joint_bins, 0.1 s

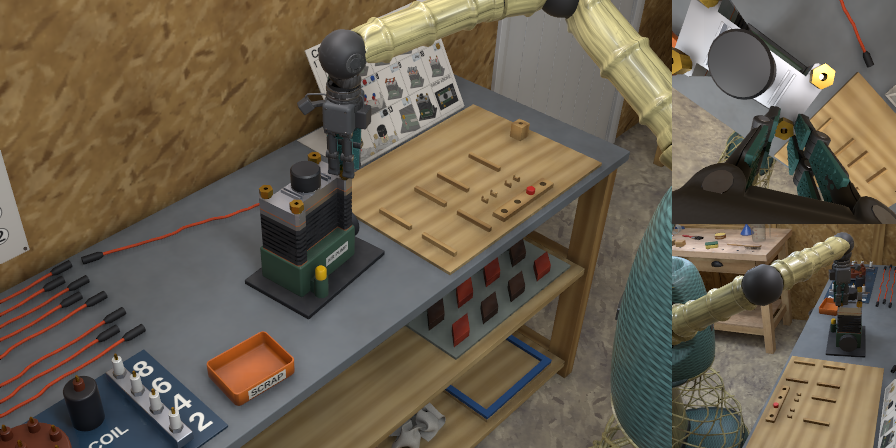R joints 123 26 69 92 -61 -85 -128, 757 -23 243, 0 -1 -100, 12 -99 1, 22. Torso joints 504. Camera 92 1217 1197, 38 -69 -62, -88 -48 -1

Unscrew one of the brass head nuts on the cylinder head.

127 128 130 128 128 127 111 0 128
